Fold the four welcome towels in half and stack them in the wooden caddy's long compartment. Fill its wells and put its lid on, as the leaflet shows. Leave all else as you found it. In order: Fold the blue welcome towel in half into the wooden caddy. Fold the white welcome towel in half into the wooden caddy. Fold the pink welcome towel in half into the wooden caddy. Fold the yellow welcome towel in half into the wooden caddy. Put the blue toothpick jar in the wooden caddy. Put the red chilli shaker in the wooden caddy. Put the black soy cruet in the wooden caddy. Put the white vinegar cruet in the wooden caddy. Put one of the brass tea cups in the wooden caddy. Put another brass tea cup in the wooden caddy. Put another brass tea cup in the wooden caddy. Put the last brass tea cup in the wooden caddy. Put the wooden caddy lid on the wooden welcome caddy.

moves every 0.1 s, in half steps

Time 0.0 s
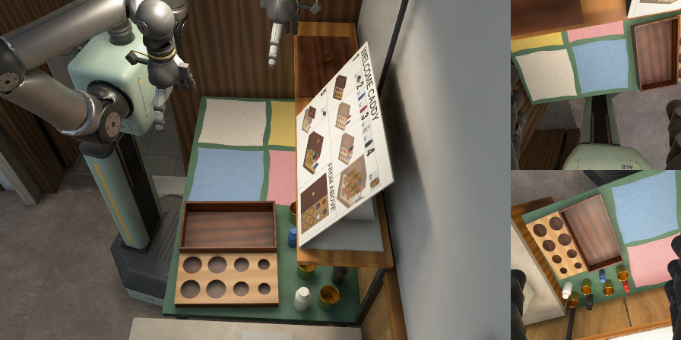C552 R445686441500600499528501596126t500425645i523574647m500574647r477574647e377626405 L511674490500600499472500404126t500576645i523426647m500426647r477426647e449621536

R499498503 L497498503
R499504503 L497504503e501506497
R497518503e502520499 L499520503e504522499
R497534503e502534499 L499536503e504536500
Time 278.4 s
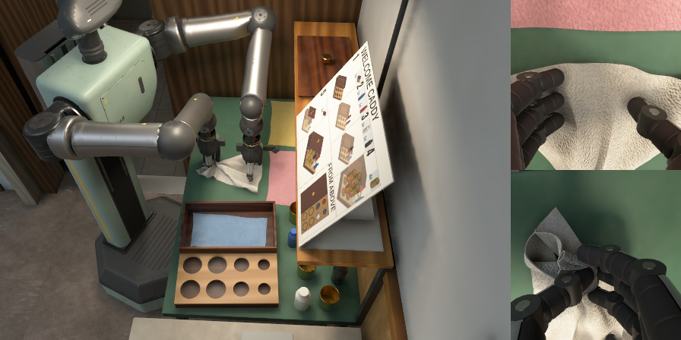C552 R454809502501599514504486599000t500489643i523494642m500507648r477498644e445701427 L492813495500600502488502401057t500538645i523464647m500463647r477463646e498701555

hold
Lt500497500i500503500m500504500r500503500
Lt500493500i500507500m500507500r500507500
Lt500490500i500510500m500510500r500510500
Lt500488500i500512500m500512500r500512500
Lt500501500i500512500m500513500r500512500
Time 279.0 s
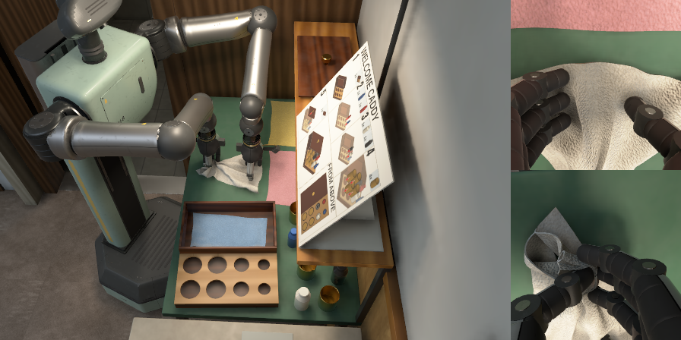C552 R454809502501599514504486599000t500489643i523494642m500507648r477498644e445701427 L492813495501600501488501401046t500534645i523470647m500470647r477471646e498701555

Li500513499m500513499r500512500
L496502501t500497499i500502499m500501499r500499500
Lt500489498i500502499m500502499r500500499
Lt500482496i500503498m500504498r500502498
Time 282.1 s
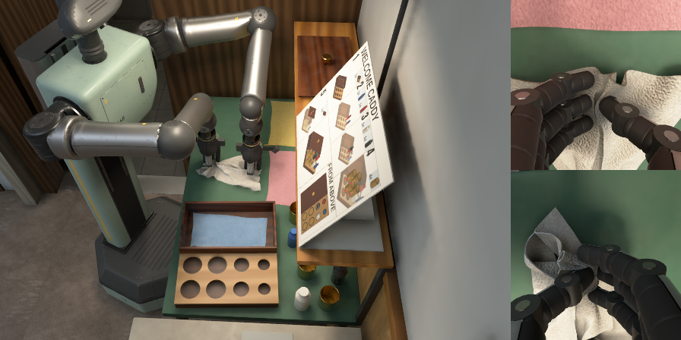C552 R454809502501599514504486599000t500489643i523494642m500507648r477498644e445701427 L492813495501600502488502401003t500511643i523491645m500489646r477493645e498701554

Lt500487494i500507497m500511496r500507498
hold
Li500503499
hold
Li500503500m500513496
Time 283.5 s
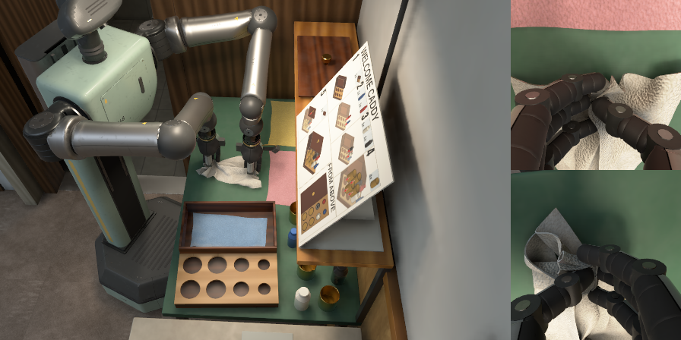C552 R454808502501599513505487599000t500489643i523494642m500507648r477498644e445700428 L492812495500600502488502401000t500505641i523499644m500488648r477498644e498701554

R497490499497502499500 L497488499t500490495m500515495
R495490498496502500500 L499484498t500490495i500502499m500516494r500504499
R496490500496502501500 L500482500
R496490500496502501500 L500482500i500502499
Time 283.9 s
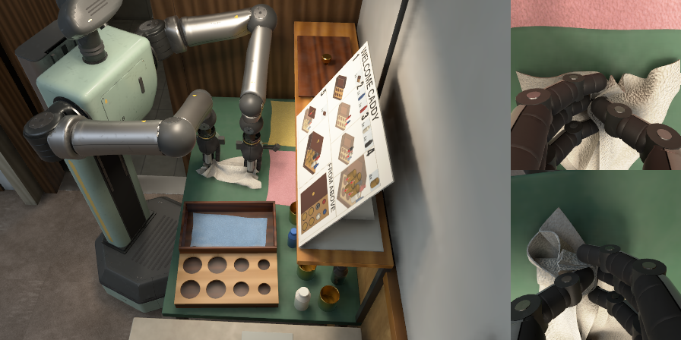C552 R454806501501599511506489599000t500489643i523494642m500507648r477498644e445699429 L492810495500600502488502401000t500505641i523500643m500488648r477500644e498699555

R496490500496502500500 L499482498t500489495i500502499
R496490500496504500500 L499482498
R496490500 L498482501i500502499
R497490499496502501500 L498484501r500504498
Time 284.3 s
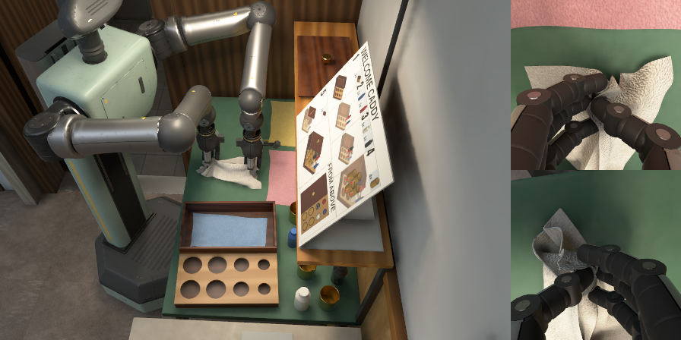C552 R453805501501600508508492599000t500489643i523494642m500507648r477498644e445697431 L492806495500600502488502401000t500505642i523500643m500488648r477500644e498697556

R497492497 L499488498m500517493
R496494500498502501500 L499490498i500502499
R496496500 L497492499
hold
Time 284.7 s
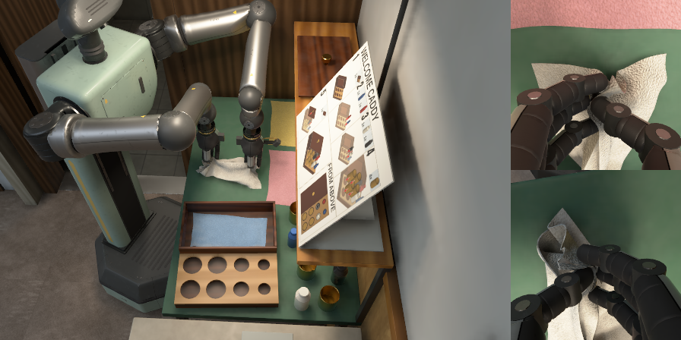C552 R453803501500600506510494599000t500489643i523494642m500507648r477498644e445697432 L492804495500600502488502401000t500505642i523501643m500488648r477500644e497696557

hold
R497492499 L500492500
R497486499 L499486498
R497478499497500499500 L497478499
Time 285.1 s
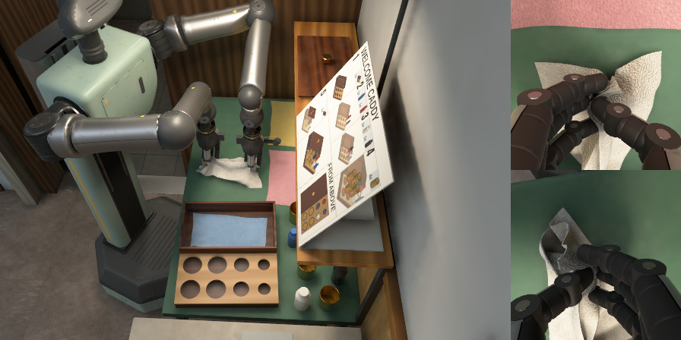C552 R453802501500600506509494599000t500489643i523494642m500507648r477498644e445696431 L492803495500600502488502401000t500505642i523501643m500488648r477500644e497695557

R497472497 L497470499
R495466498 L499464496
R495464498498502501500 L497464497
R498464494 L499464496
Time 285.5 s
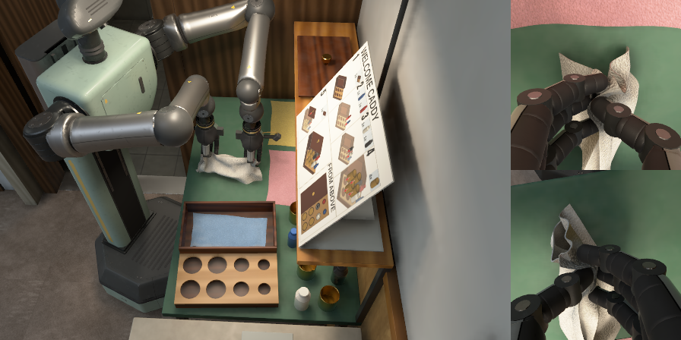C552 R453795500501600505510495599000t500489643i523494642m500507648r477498644e444691431 L492796495500600502488502401000t500505642i523501643m500488648r477500644e496692558

R497466493498500501500 L498464494
R497468493497500499500 L498466494
R496470491496502500500 L498468494500498500500e494478500
R496474491 L497472493
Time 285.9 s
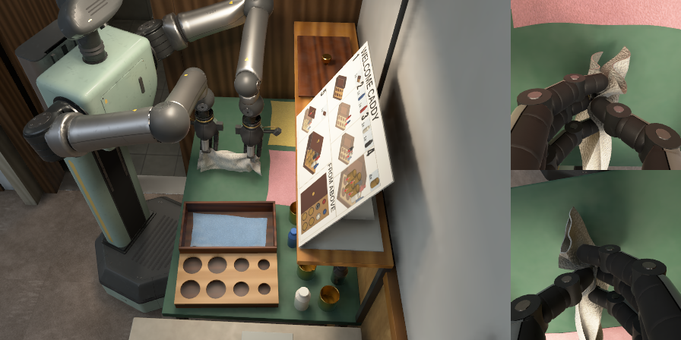C552 R453789499501600502511498599000t500489643i523494642m500507648r477498644e442687430 L492789494500600502488502401000t500505642i523501643m500488648r477500644e495687559

R496476491498500501500e492478496 L495474493
R496480489498500501500 L497478493
R498482488 L496480491
R499484485498498501500 L496484491500498500500
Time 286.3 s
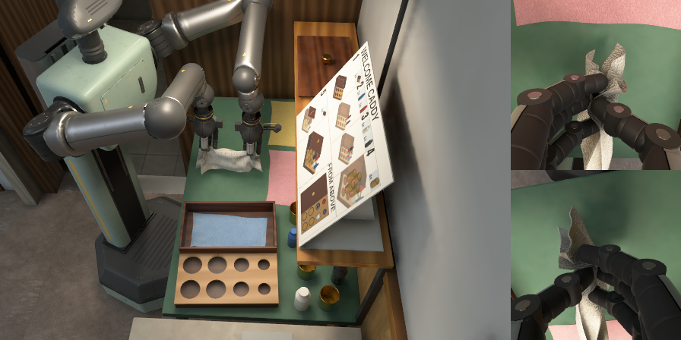C552 R453784497500600501511499599000t500489643i523494642m500507648r477498644e441683429 L492784492500600501489501401000t500504642i523501643m500488648r477500644e494684558

R500484483498496501500 L498486488500496500500
R499486479499496498500 L498486484500494500500
R498486473499496498500 L499486481500494500500
R499488470500494500500 L500488478499494498500
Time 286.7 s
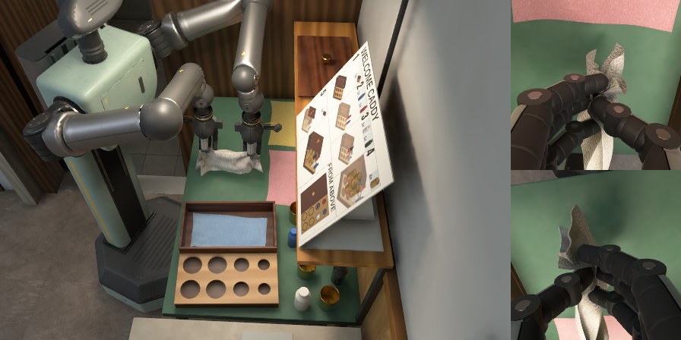C552 R454781492501600500508500600000t500489643i523494642m500507648r477498644e439681425 L492781489500600501492501400000t500504642i523501643m500488648r477501644e494683556

R501488468500494500500 L502488476
R498490467500496500500 L501490474500496500500
R499490464500496500500 L500490472500494500500
R500492466500494500500 L500492472500494500500
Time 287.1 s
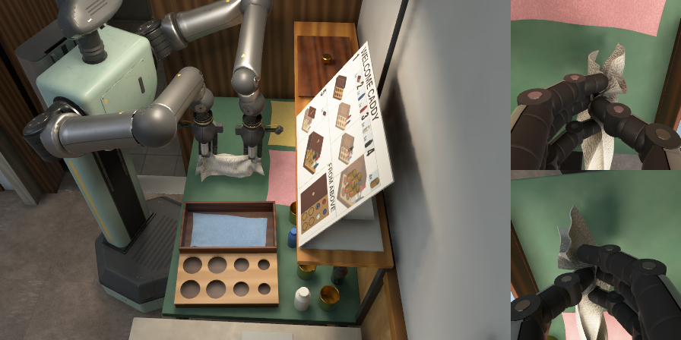C552 R454779485500600500504499600000t500489643i523494642m500507648r477498644e436679418 L493779484500600501496501400000t500504642i523501643m500488648r477501644e494682551

R500492466500494500500 L500494472500496500500
R499494464500496500500 L500494472500496500500
R500496466500496500500 L500496472500494500500
R498498467 L499498470t500489494
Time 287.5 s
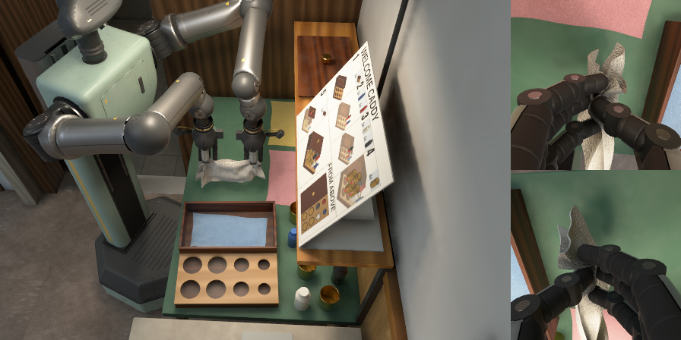C552 R455778477500600501500499600000t500489643i523494642m500507648r477498644e434678412 L494778478500600501500501400000t500504642i523501643m500488648r477501644e494682546

R499498468 L499498470
R497500469 L498498471
R498500471 L498500471
R498500473e488498479 L496502472
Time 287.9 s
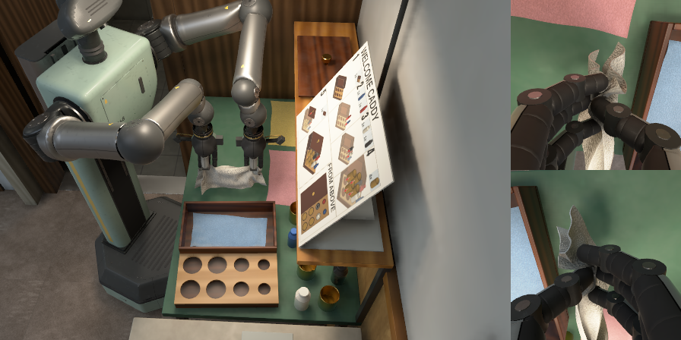C552 R455778471500600501499499600000t500489643i523494642m500507648r477498644e431679406 L494779471500600501501501400000t500504642i523501643m500488648r477501644e493682539

R495500476e488494485 L497502475
R496500482 L497500482
R498500488 L498498488
R498502494 L498498494
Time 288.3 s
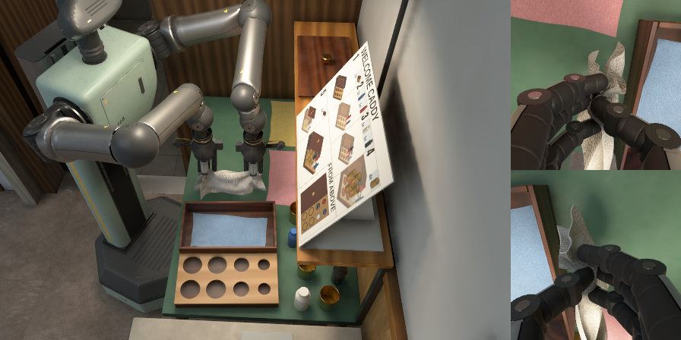C552 R455779466500600501499499600000t500489643i523494642m500507648r477498644e429678403 L494779467500600501501501400000t500504642i523501643m500488648r477501644e493683535

hold
L498500501
hold
hold
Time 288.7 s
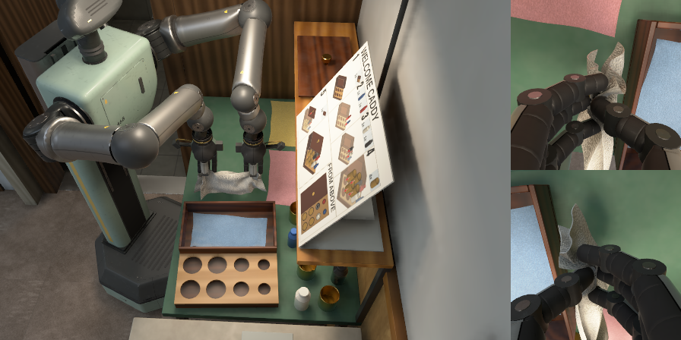C552 R455779466500600501499499600000t500489643i523494642m500507648r477498644e429678403 L494779467500600501501501400000t500504642i523501643m500488648r477501644e493683535

R497498499
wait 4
R497500499 L497500499
R499504496 L498504494
R499510492 L499508492
R500512487 L500512489
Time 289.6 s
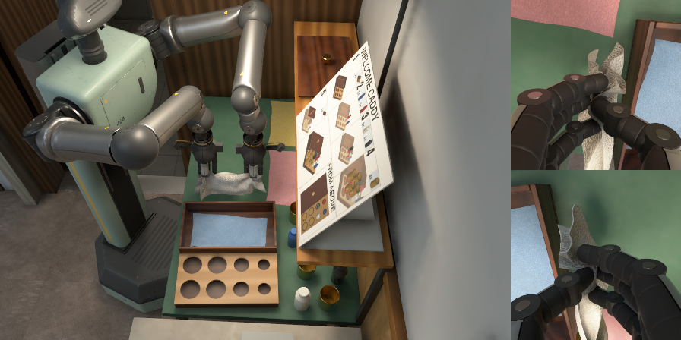C552 R455780465500600500499500600000t500489643i523494642m500507648r477498644e429679402 L494780466500600501501501400000t500504642i523501643m500488648r477501644e493684534

R499514485 L499514485
R499514485 L498516484
R498516484 L498516484
R498516484 L498514484498500501500
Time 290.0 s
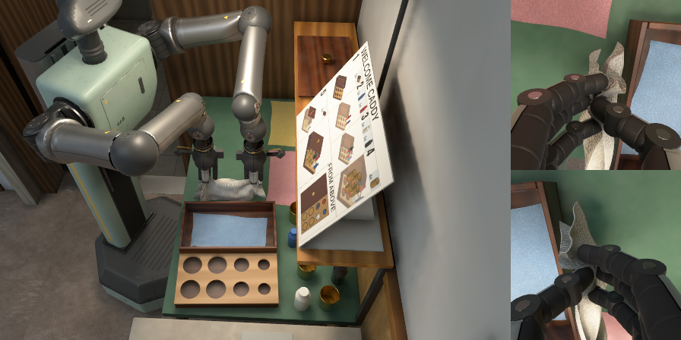C552 R456784462500600501499499600000t500489643i523494642m500507648r477498644e429681400 L494784462500600501500501400000t500504642i523501643m500488648r477501644e493686530

R498514484502498499500 L498514484
R500514483 L498514484
R499514481 L497514482
R499512479 L497512482
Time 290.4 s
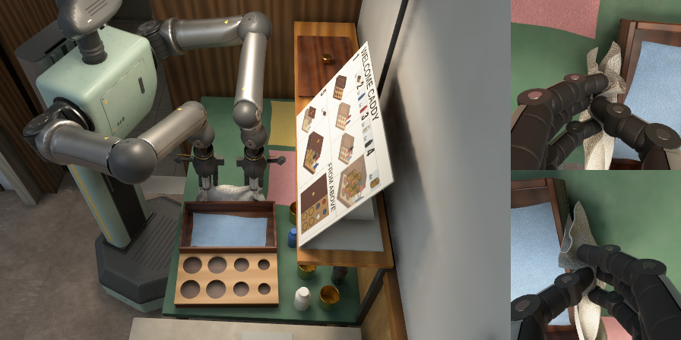C552 R456787458500600501498499600000t500489643i523494642m500507648r477498644e428683396 L494787458500600501500501400000t500504642i523501643m500488648r477501643e493689526

R497512480 L497512482
R497512482 L497512480
R497512480 L497512480
R499510479 L499510481
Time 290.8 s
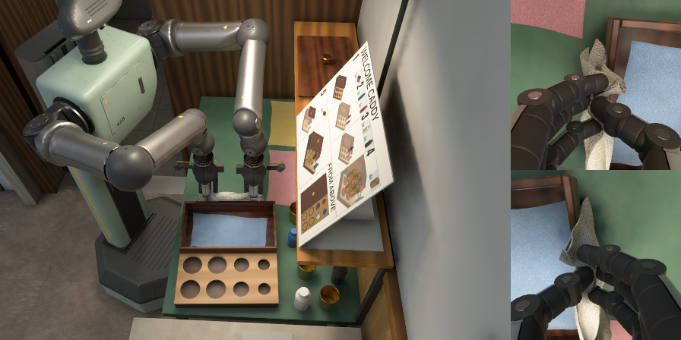C552 R456790453500600501499499600000t500489643i523494642m500507648r477498644e426685393 L494790454500600501500501400000t500504642i523501643m500488648r477502643e492691521

R499510481 L499510481
R499512481 L497512480
R499512479 L497512480e492508473
R497510480 L497510480e490504474
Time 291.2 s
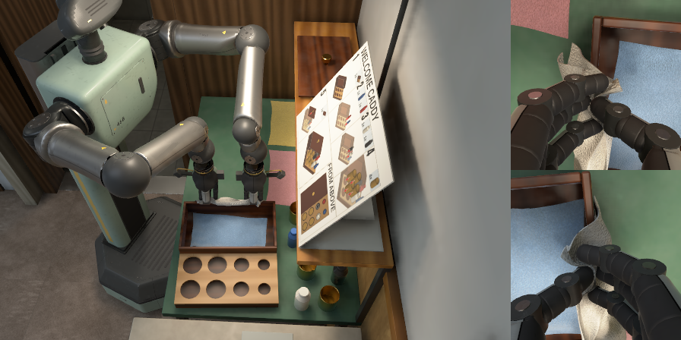C552 R456793449500600501498499600000t500489643i523494642m500507648r477498644e425687390 L494793449500600501500501400000t500504642i523501643m500488648r477502643e491693516

R497510480 L499508479i500502500
R499512479 L499510481
R499512481 L499512481
R500512483 L497512482
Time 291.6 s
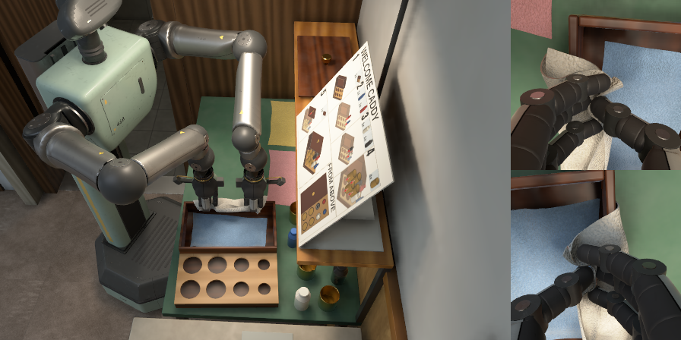C552 R456796444500600501498499600000t500489643i523494642m500507648r477498644e423689387 L495796444500600501500501400000t500504642i523503643m500488648r477502643e489694512

R500512483 L497514482
R497514482e495504493 L498514484
R497514482 L498514484
R498514484 L498514484
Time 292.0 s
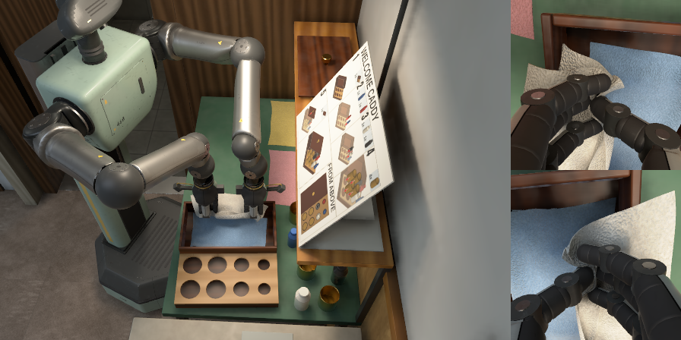C552 R456799440500600501498499600000t500489643i523494642m500507648r477498644e421690385 L494799440500600501500501400000t500504642i523503643m500488648r477502643e488697507

R498516484 L498514484
R498514484 L498514484
R499512481497502499500 L498514484497498499500
R499512481 L497512482
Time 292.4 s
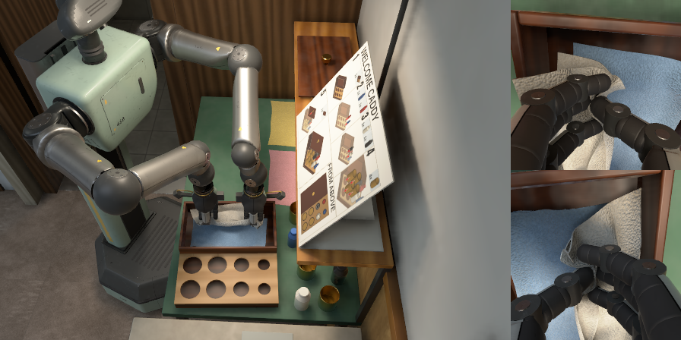C552 R456802436500600501499499600000t500489643i523494642m500507648r477498644e420692383 L495803436500600500501500400000t500504642i523503643m500488648r477502643e486700503

R499510481496500500500 L497508482496500500500
R499506481494500500500 L499506481494500500500
R499504479494500500500 L499504479494500500500r500502499
R499502479494500500500 L499502479494500500500
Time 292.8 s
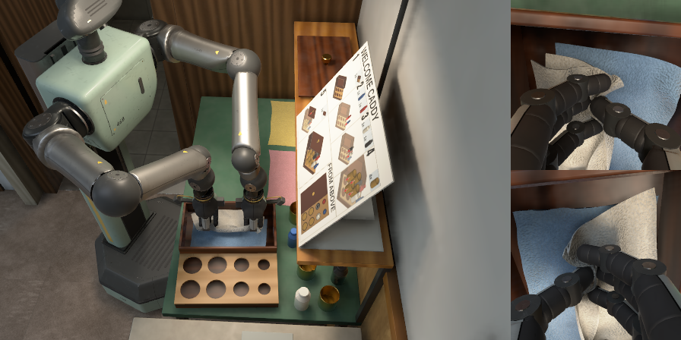C552 R456804431500600497499503600000t500489643i523494642m500507648r477498644e420693382 L495804431500600497501497400000t500504642i523503643m500488648r477502643e485702501

R498500477494500500500 L498500477494500500500
R499500479493500498500 L499500479491500499500
R498498484493500498500 L499498481
R500498487494500500500 L499498485494500500500
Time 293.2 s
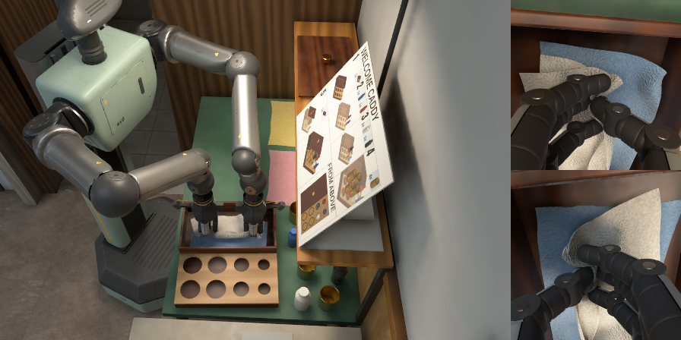C552 R456805426501600493499507600000t500489643i523494642m500507648r477498644e419692382 L495805426500600492501492400000t500504642i523503643m500488648r477502643e484703500

R499498492494500500500 L498498490
R498498494 L500498494496500500500
R499498498
hold
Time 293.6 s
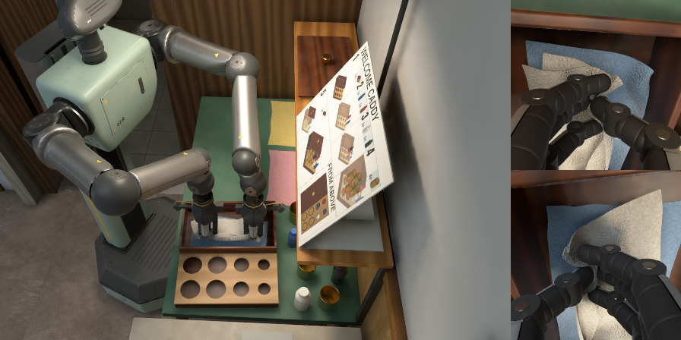C552 R456805424501599490499510599000t500489643i523494642m500507648r477498644e419692382 L495805424500599489501489401000t500504642i523503643m500488648r477502643e484704500

hold
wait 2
L500498504
R500498504
L500498504
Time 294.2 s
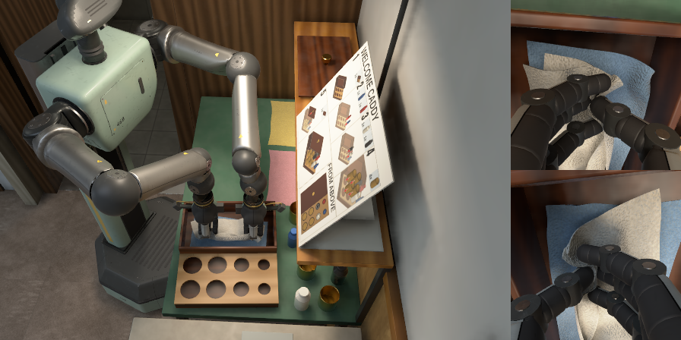C552 R456805425501599490499510599000t500489643i523494642m500507648r477498644e420692382 L495805424500599489501489401000t500504642i523503643m500488648r477502643e485704500

hold
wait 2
R498496501t500510495i500502501m500489495r500499499 L498496501t500492495i500498500m500515494r500499500
R497494499t500500499i500513504m500500498r500510502 L497492499t500503500i500488503m500504497r500489503
R496492500t500489501i500524504m500513499r500519502 L497490499503500501500t500516502i500479503m500492498r500479503
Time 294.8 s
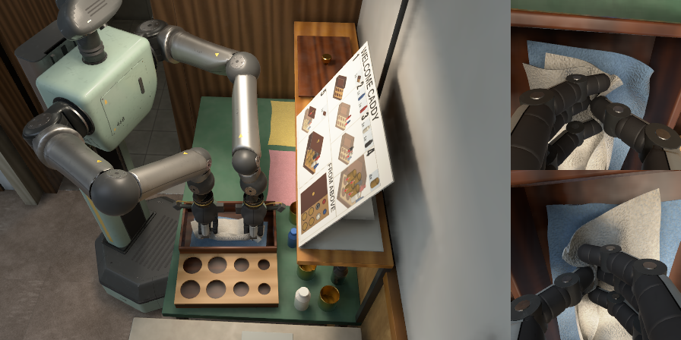C552 R456804424501599490499510599000t500489643i523496643m500507648r477499644e419691382 L495804424500599489501489401000t500505642i523501643m500488648r477500644e485703500

R496490501501500502500t500485502i500527504m500517499r500519502 L498490501t500521503i500479503m500488498r500476503
R499490503t500485502m500517500r500519501 L499490503t500521503i500482502m500486499
R499490503t500491501i500512501m500509500 L499490503t500512502m500492500
R499488503502500499500i500505500 L500490504502500499500
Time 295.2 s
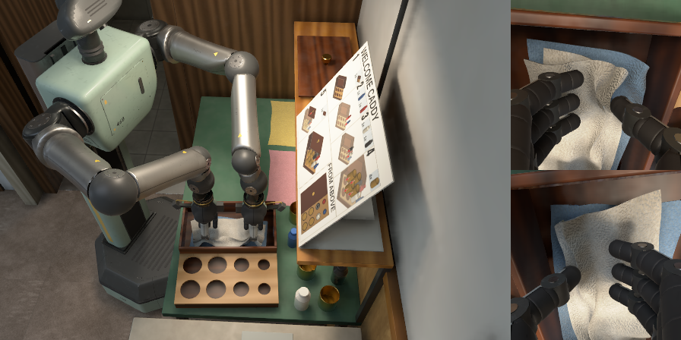C552 R456803424500600490499510600029t500476645i523522647m500523647r477521646e419691382 L495802424500600490501490400030t500524645i523479646m500477646r477478647e484702499

R499488503 L500490504
R499492503
hold
L499498503
hold
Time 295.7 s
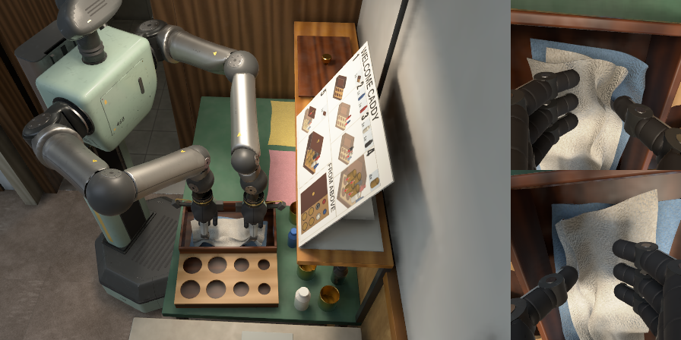C552 R456801424500600491499509600031t500474645i523524647m500524647r477524646e418690381 L495801424500600491501491400032t500526645i523477647m500476646r477477647e484702499

hold
R499494503e501492504 L499492503
R499488503 L499488503
R498482505502500499500 L498482505502500499500
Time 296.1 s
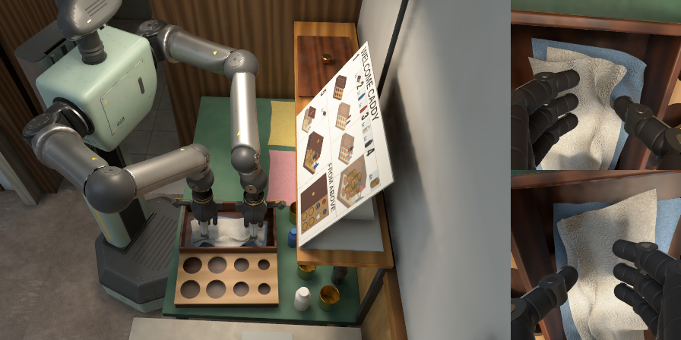C552 R456800424500600491499509600031t500474645i523524647m500524647r477524646e418688382 L495800424500600492501492400032t500526645i523477647m500476646r477477647e484701499

R498478507 L498476505
R500472506504500499500 L498470505504500500500
R498468507504500500500 L499470509
R496468508504500500500 L499468509504500500500
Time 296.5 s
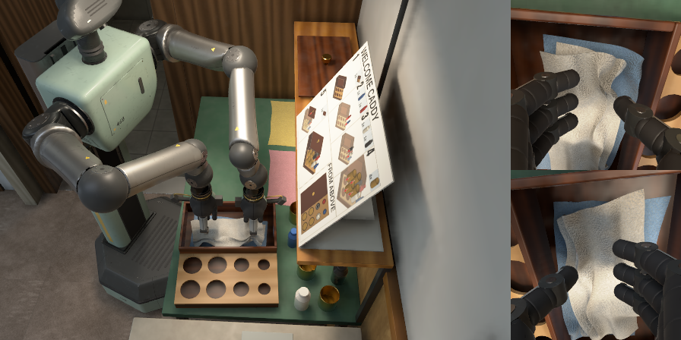C552 R456794425500600495499505600031t500474645i523524647m500524647r477524646e415686381 L495794425500600494501494400032t500526645i523477647m500476646r477476647e483697499

R499468509504500500500 L500468511504500500500
R500468511 L500470511504500500500
R498470511504500500500 L500470513504500500500
R499474513504500500500 L499474515504500500500
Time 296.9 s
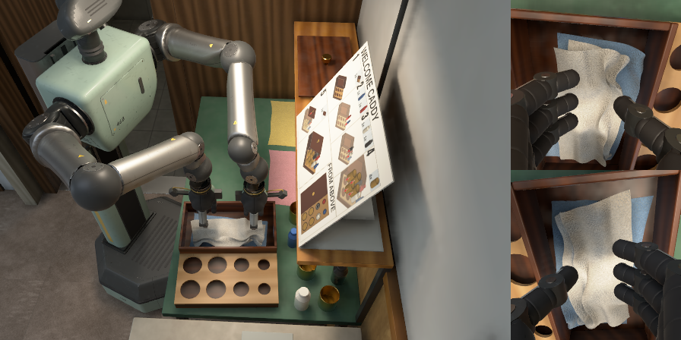C552 R456788427500600498499502600031t500474645i523524647m500524647r477524646e412683380 L495787427499600498501498400032t500526645i523477647m500476646r477476647e482693499

R500476511504500500500 L499476513504500499500
R499482509 L500480511504500499500
R498488507502500499500 L499488509
R500492504 L498494505
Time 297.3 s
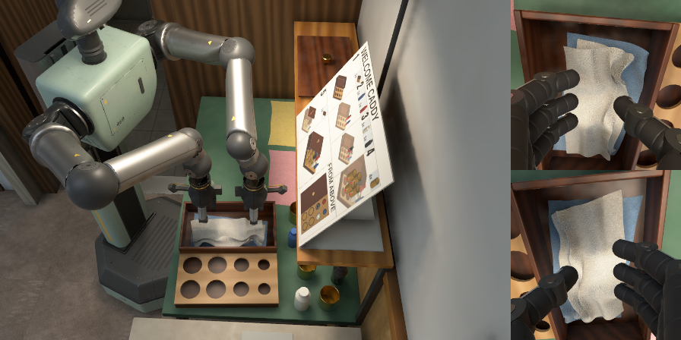C552 R456784429500600500499500600031t500474645i523524647m500524647r477524646e411681379 L495784429500600500501500400032t500526645i523477647m500476646r477476647e481690499

hold
R499498503
hold
R499500503t500502500i500498500m500498500r500499500 Lt500498500i500502500m500501500r500502500
R499504503t500505500i500495500m500495500r500495500 L498502505t500495500i500505500m500504500r500505500
R497508503498500501500 L498508505m500508500
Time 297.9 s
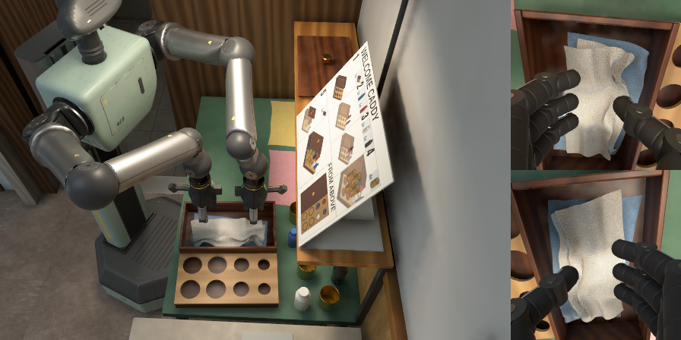C552 R456785429500600500499500600029t500476645i523522647m500522647r477523646e411681379 L495784429500600500501500400029t500524645i523478647m500477646r477478647e481690499

R497514503t500505500i500495500m500495500r500495500e512504510 L496514506498500501500t500495500i500505500m500504500r500505500
R498518505496502500500t500505500i500494500m500495500r500495500 L495518508496500500500t500495500i500505500m500504500r500505500
R498522505496500500500t500505500m500495500r500495500 L495522508496500500500t500495500i500504500m500504500r500504500
R497526503496500500500t500502500i500498500m500499500r500499500 L495524508494500500500t500495498i500502499m500502499r500502499
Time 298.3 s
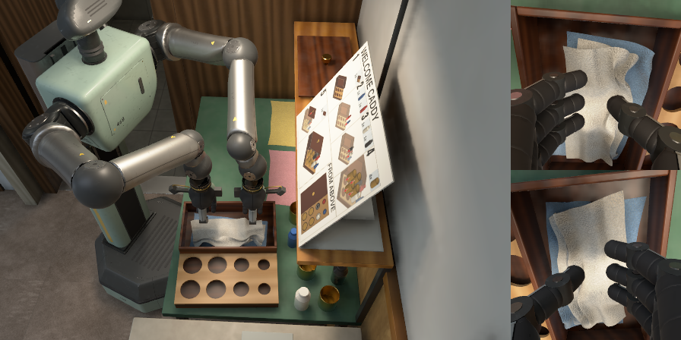C552 R456789429500600497499503600017t500481645i523516647m500516647r477517646e414682381 L494789430500600498501498400018t500519645i523484647m500483646r477484647e483693501

R497528503496500500500t500508498i500496499m500496499r500496499 L494526507t500499500i500501500m500500501r500501500
R497526503494500500500t500501500i500499500m500499500r500500501 L494528507496500500500t500499500m500499500
R497526503t500505498i500497499m500497499r500497499 L495528504494500500500t500494498i500504499m500503499r500504499
R499528503496500500500t500499501i500501500m500500501r500500501 L497526503t500500501i500501500m500501500r500501500
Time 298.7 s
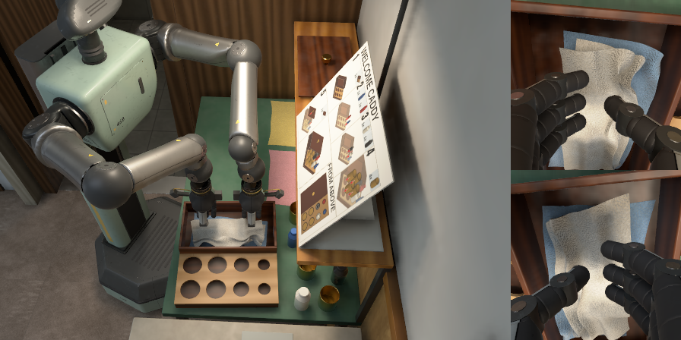C552 R455795429500600494499506600011t500485644i523514646m500514646r477515647e417686383 L493795431500600494501494400015t500516644i523485646m500484646r477485646e486697504

R499528503496500500500 L497526503496500500500t500498500i500501500m500501500r500501500
R498528501496500500500m500501500 L497528503496500500500t500494498i500503499m500503499r500503499
R498526501496500500500 L499526503496500500500t500501500i500499500m500501500r500499500
R498526501496500500500 L498526501t500502501
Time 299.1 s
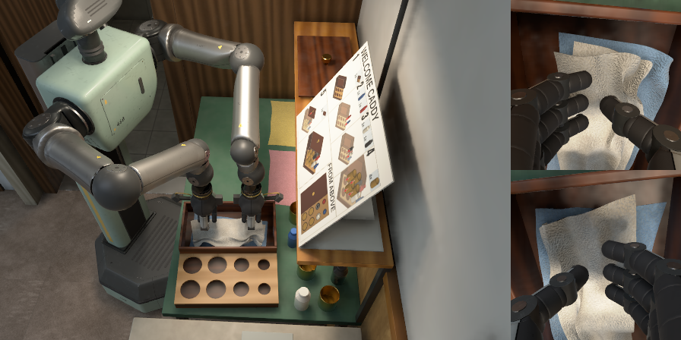C552 R455801429500600491499509600012t500484645i523514646m500514646r477515647e421690384 L493801431500600491501491400008t500512643i523488646m500486645r477487646e488700506

R499524498e512512510 L498524501497500499500i500498501m500499501r500498501
R499522498 L497520499497500499500
R497514499498500501500 L498516501498500501500
R497510499r500500499 L500510500498500501500
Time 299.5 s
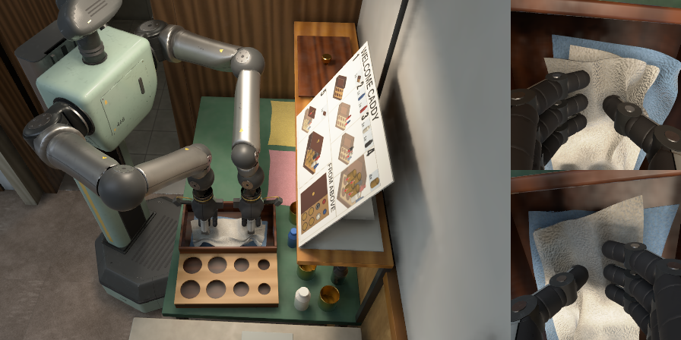C552 R455806429499599489499511599013t500484645i523515646m500515646r477515647e423692386 L493806430500599490501490401013t500516645i523485647m500485646r477485647e488704506

hold
R499500503499500498500
hold
hold
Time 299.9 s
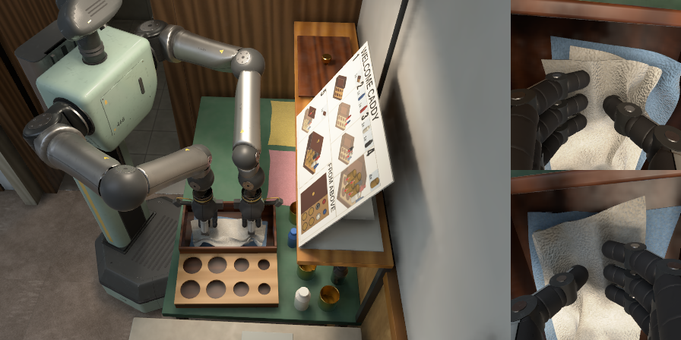C552 R455807429500599489499511599013t500484645i523515646m500515646r477515646e423693386 L493807430500599489501489401013t500516645i523485647m500485646r477485647e488704506

hold
R498500501 L498500501
R498502501 L498502501
hold
R499502503 L499502503
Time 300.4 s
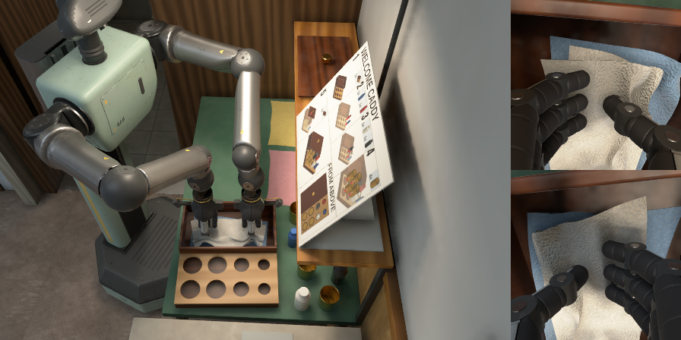C552 R455807428500599489499511599013t500484645i523515646m500515646r477515646e423693386 L493807430500599489501489401013t500516645i523485647m500485646r477485647e488705506

R499502503 L499502503
R498502501 L498502501
R498502501 L498502501
R498502501 L498502501
